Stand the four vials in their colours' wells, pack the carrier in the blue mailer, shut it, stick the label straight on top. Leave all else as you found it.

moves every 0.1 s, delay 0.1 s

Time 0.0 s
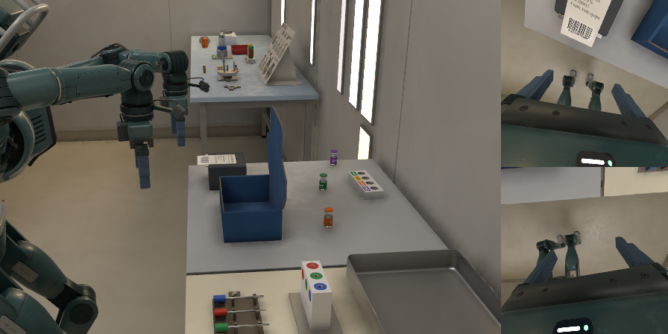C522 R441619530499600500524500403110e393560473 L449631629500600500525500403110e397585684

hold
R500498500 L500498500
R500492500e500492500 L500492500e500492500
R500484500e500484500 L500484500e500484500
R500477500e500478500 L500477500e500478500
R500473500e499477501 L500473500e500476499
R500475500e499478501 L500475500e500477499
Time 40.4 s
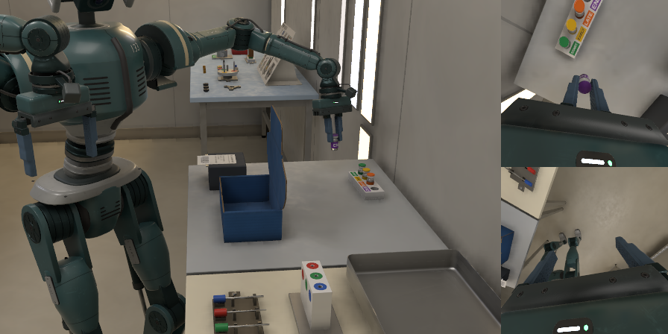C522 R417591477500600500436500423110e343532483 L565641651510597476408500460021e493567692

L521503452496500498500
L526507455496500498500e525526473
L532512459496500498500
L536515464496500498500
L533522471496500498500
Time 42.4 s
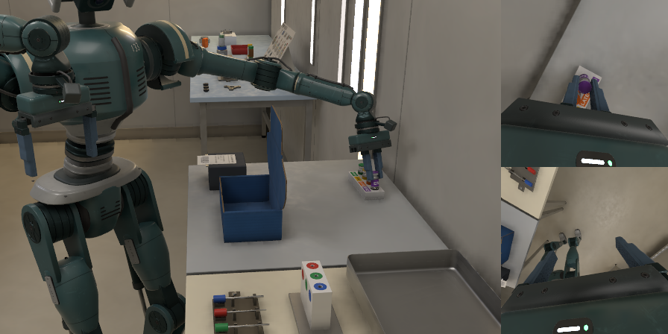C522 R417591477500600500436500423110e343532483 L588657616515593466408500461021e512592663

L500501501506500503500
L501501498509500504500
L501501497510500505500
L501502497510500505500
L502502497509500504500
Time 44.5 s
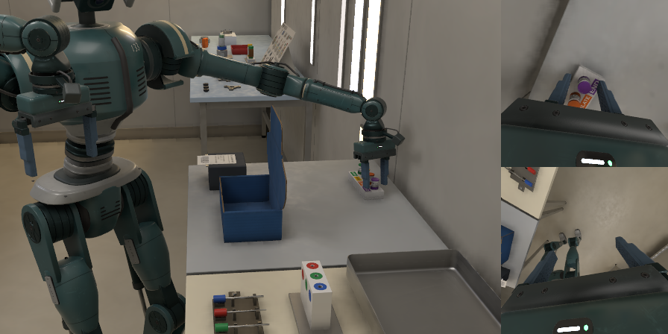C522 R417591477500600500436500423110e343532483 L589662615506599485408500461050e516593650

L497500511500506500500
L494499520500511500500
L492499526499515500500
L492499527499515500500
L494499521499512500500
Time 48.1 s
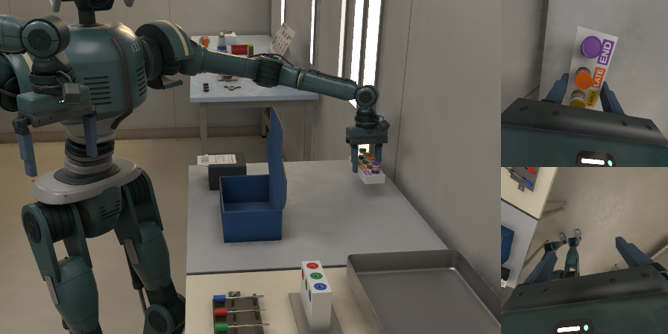C522 R417591477500600500436500423110e343532483 L585657629502598483401500486056e513589662

L500500500
B500500501
B499497506
B497492516
B494487528
B492481540
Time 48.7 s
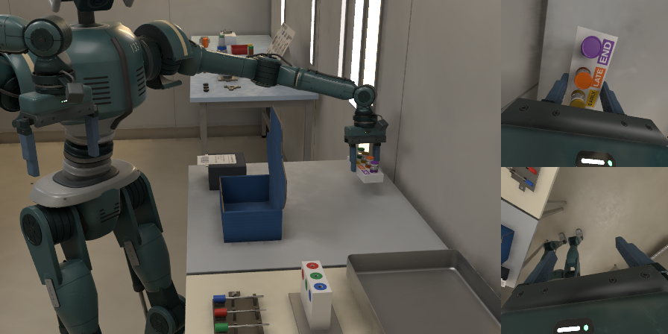C522 R419591477499600500438500422110e344532481 L583657632502598483401500485056e511589664

B491476550
B490472559
B489469567
B488466573
B488463576
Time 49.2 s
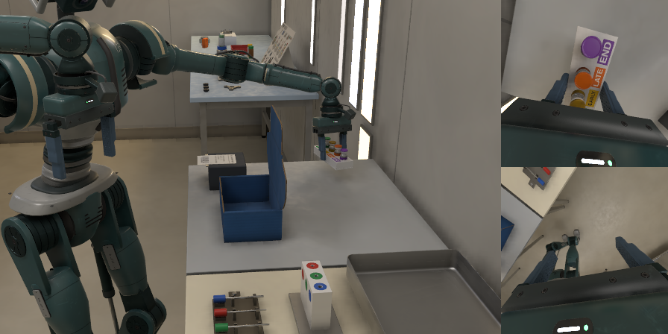C522 R429591476499600500454500411110e355532465 L561657659506598484406500466056e484589677

B487461580
B487461582
B487462580
B487463577
B488466572
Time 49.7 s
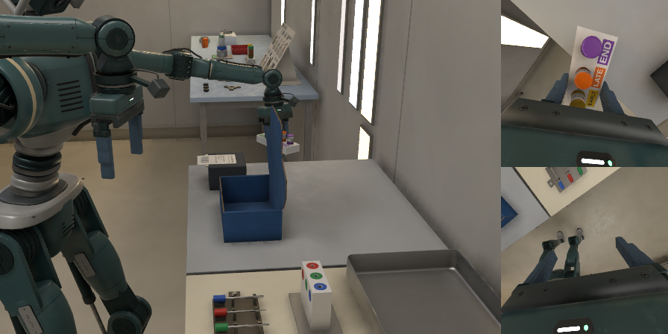C522 R445591477499600500481500402110e377532446 L519657691511598486420500441056e440589686

B489469567
B491473558
B492477549
B493482539
B494487528
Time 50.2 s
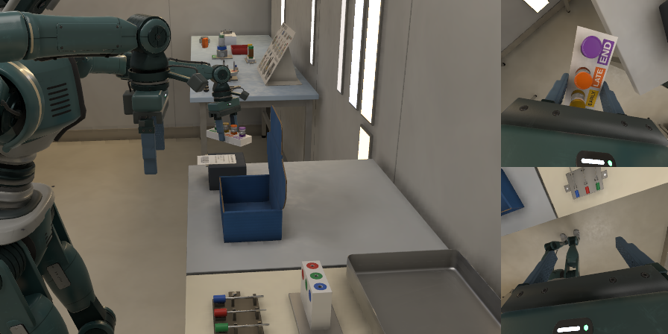C522 R457591482499600500504500400110e399532436 L480657707514598489435500424056e405589684

B497492516
hold
hold
hold
hold
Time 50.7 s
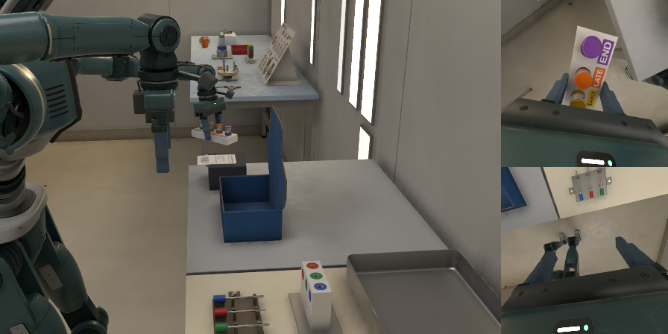C522 R460591483499600500510500400110e404532434 L471657709514598489440500420056e397589682

hold
hold
hold
R501502506506508499460 L502494488500502500500
R503504512512517498460 L505487475500505500500
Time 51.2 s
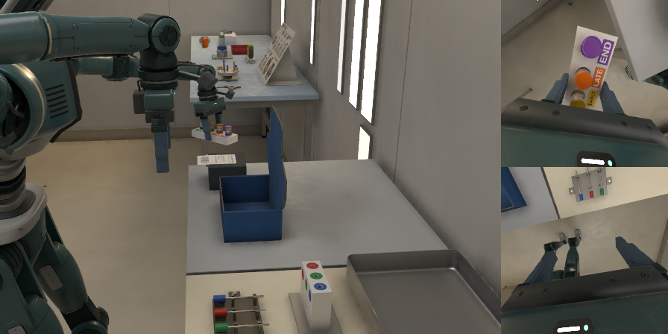C522 R460591484500600501509501400110e404532434 L471657709514598489440500420056e397589682

R505504517519524498460 L507480462500507500500
R507503521523529499460 L508477455500509500500
R508500524525532501460 L509475451500510500500
R510498523525531503461 L509475451499510500500
R511494522526531504500 L510478449499510500500
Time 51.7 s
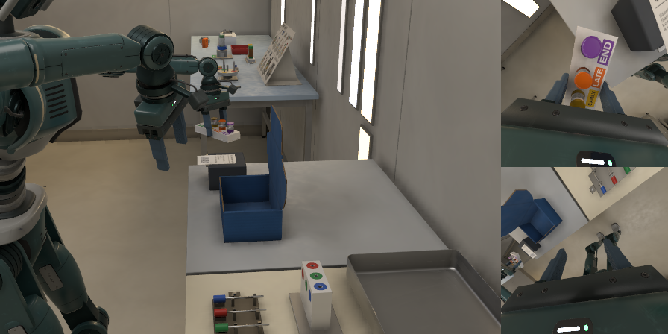C522 R464593494510593535462536415066e400541428 L474646688513599488429501430056e393586684

R511492521527530506500 L510481447500510500500
R512490519527529508500 L511484447500509500500e515498495
R513488517528528510500 L511488446499509500500
R514486516528527511500 L511493446499510500500
R514484514529526512500 L510497445500510501500
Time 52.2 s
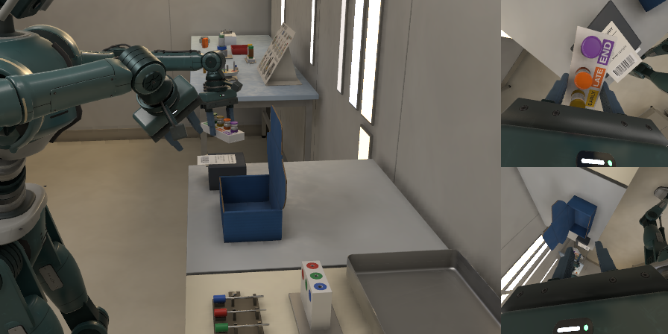C522 R470588505526570566423556471040e396554423 L480637660510598485417500444056e399586682

R514483512529525514500 L510499445500510500500
R515483509530523515500 L511499445500510500500
R515483507530522516500 L511499445500510500500
R516483505531521517500 L511500444500510500500e530504478
R516484502531520517500 L511501445499510500500e528503477
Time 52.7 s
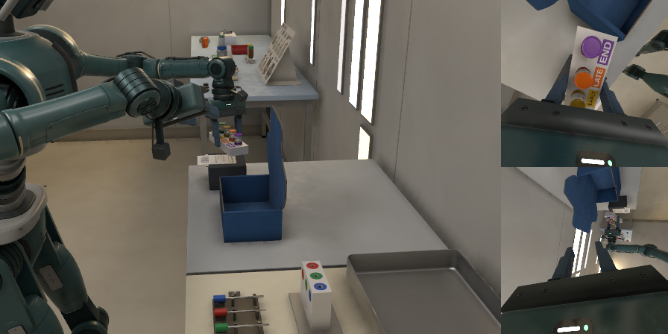C522 R478579510544539580411531534040e394566421 L485637630507599484409500460056e412590673

R515485500531518518500 L511502446499509500500e528504474
R515485499532517519500 L511502446500509500500e528504471
R515487498532516519500 L510503445500510499500
R515488496532514519500 L510504445500510499500
R514490495531512518500 L510504448500509500500
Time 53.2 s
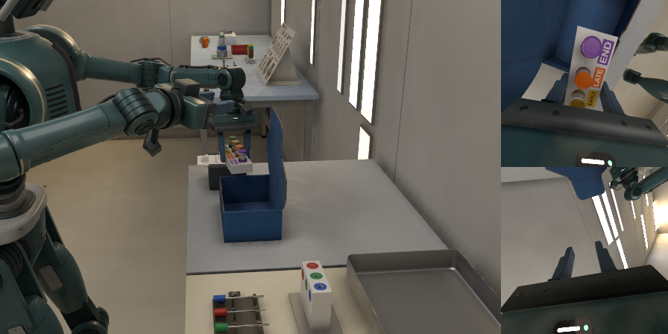C522 R486571510562511578427474563040e393572421 L490638601504598483403500477056e427592658

R510494495523509513500 L508502463500506500500
R506497497514505508500 L504501478500504500500
R503499498509503506500 L502501488e505499491
R504498498508503505500 L502501488499502500500
R503498498508503504500 L503499488499502499500e503495490
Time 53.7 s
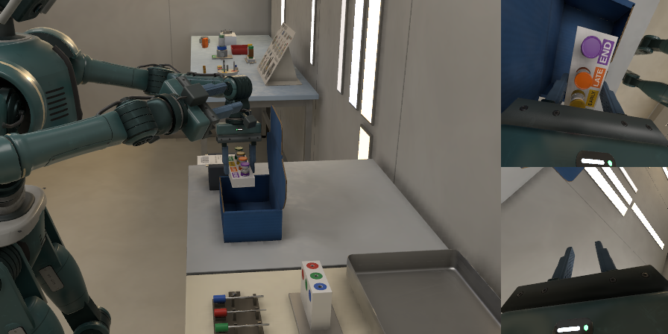C522 R491569508571499571443441556040e394572421 L493639586502598483401500485056e435594646

R504501498509503505500 L502502488500503500500
R504498499508503505500 L503498488e505496489
R504498498510503506500e501488500 L502503488500502500500e503497488
R507500496519505511500 L503506488500502499500
R509503494528507516500 L502513489500502500500
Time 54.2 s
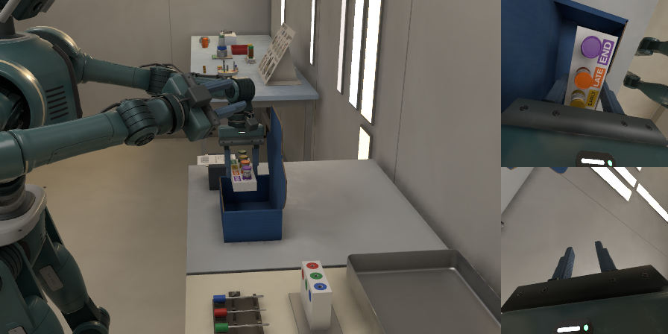C522 R493568506575495566452427549040e395570421 L494640579502598482401500489056e438592641

R508502496520506512500 L501509493
Re501544502 L501502497
Re499546501
Re498548501
hold
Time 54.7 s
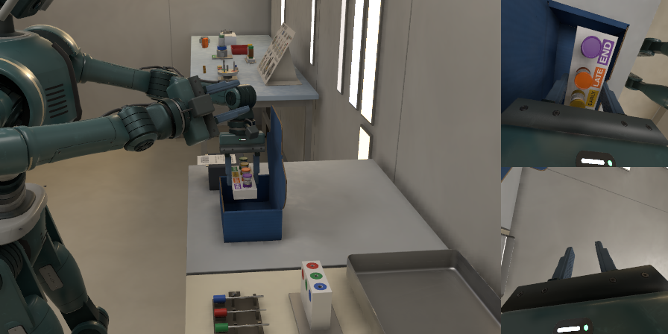C522 R495568505580491559466412533040e396567422 L495644577502598482400500491056e439594638

hold
R502501498507502504500 L501510502
R505502497514503508500 L502521503501500500500
R506504497517504510500 L502532502
R506504497517504510500 L501536501
R505504497517504510500 L500534500
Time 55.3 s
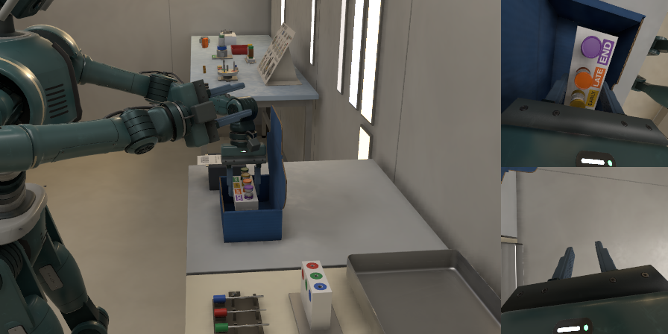C522 R497570504584489553477404516040e398565422 L496654578501599483400500491056e438597636

R505504497517504509500 L500528500
R505505498517504510500 L500521500
R504506498517504510500 L500515501
R504507498517504510500 L500511500
R504508498515504509500 L500509500
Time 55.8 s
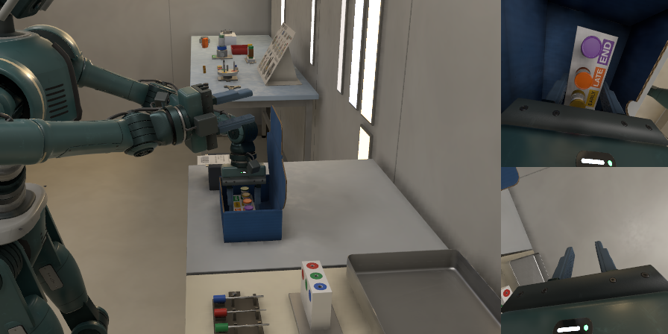C522 R500572502590489543495401486040e402562423 L495666578502599483400500491056e436603634

R503505499510502506500 L500505500
R501502500504501502500
hold
hold
L500501500500500500511
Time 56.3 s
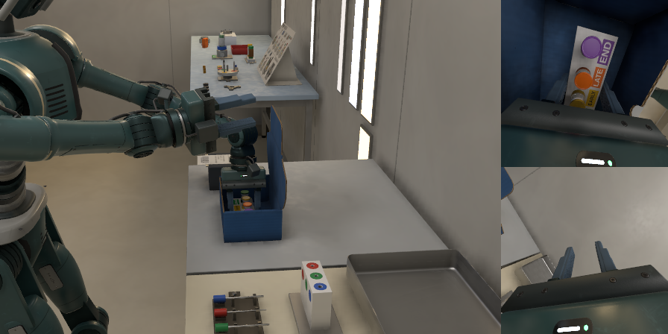C522 R501574502592491539501403475040e404560424 L495668578502599483400500490056e436604633

hold
hold
hold
L500497500
L500486500
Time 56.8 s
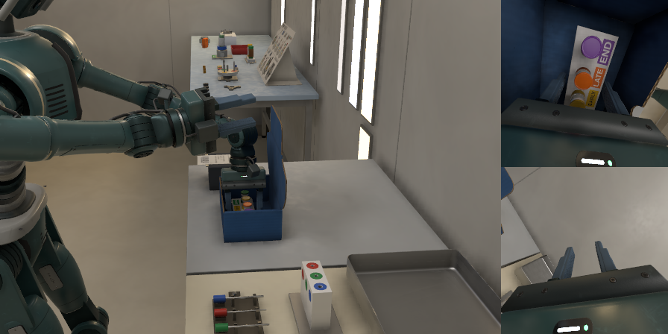C522 R501574502592491539501403475040e404560424 L495668578502599483400500490067e436604633

L500473500
L500459500e505481509
L499451500500500500463e506477510
L494449502499500500500
L487454506497500500500
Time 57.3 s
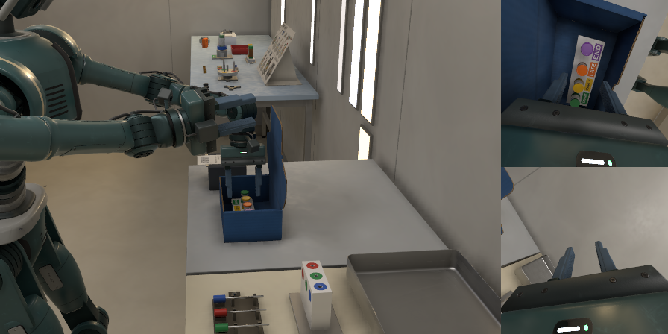C522 R501574502592490539501403475040e404560424 L495650578502598483400500491057e438597637

L474462512494500500500
L463470518492500500500
L461476526490500500500
L467480533488500499500
R500500500 L481485542487500499500
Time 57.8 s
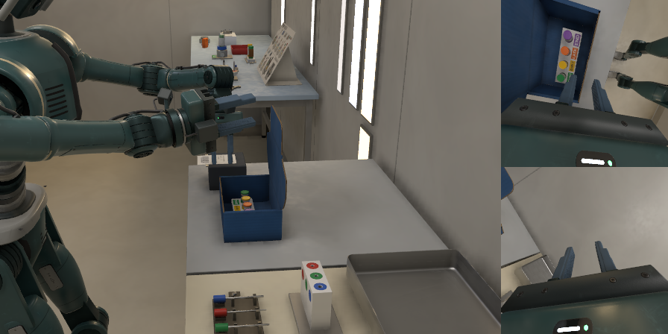C522 R501574502591490539501403475040e404560424 L480632587503595470400500490030e429594655

L495490548488501500500
L507495551489501500500
L513498551489500499500
L518499549489500499500e485496512
L524498546489500499500
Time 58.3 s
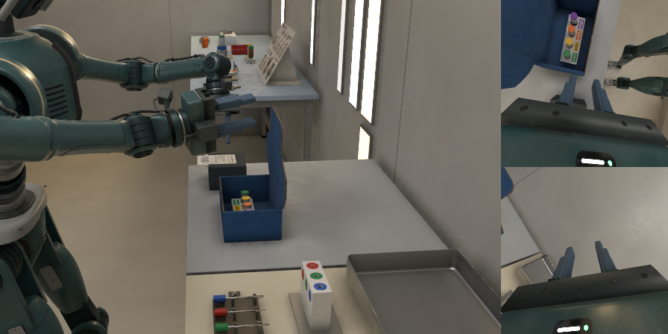C522 R501574502592491539501403475040e404560424 L481628613505587451400500491030e412594672

L534498539489500499500
L543499527489500499500
L547499513490500499500
L546498503491500499500
L538498497493500499500
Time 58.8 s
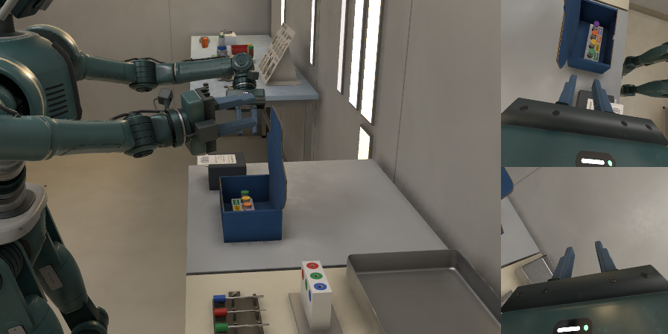C522 R501574502592491539501403475040e404560424 L501627628505575434400499491030e420593665

L530499496496500499500
L518500496498500499500
hold
L502500500
hold
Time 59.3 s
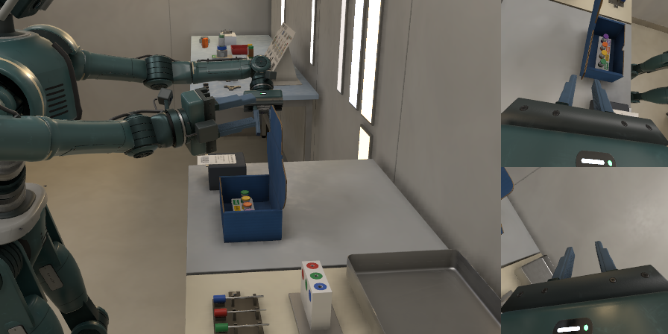C522 R501574502592491539501403475040e404560424 L511627626506570429400500491030e434587651

hold
hold
hold
R500499498501501500500
R501499494502502501500
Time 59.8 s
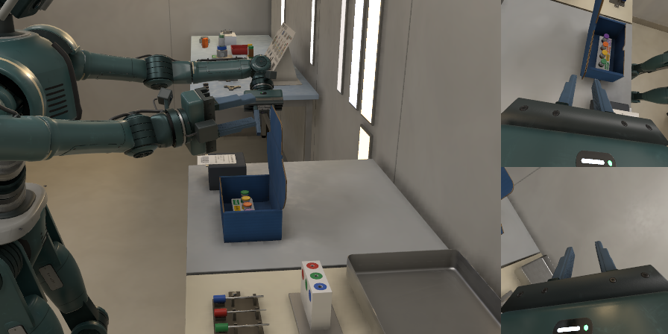C522 R501574502592491539501403475040e404560424 L511627626506571429400500491030e434587651

R501498490503503501500
R501497486505504501500
R501497483506506501500e493502498
R502497481508507502500e492501497
R501497479509507502500e492503498
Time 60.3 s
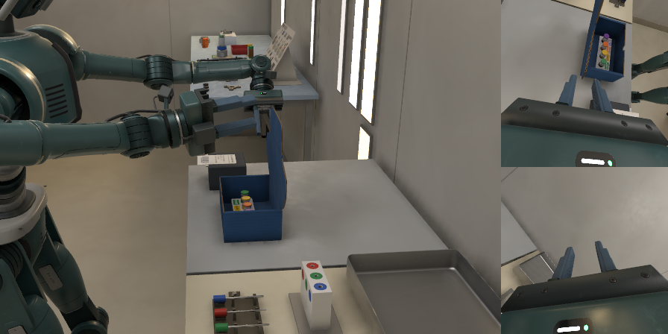C522 R501573495594489531500406467040e401562423 L511627626506571429400500491030e434587651

R501499476511508503500e490507497
R500499474513509503500e491508498
R500500474514509503500e490511498
R499502475515509503500e491513498
R499504476516509503500e492515499
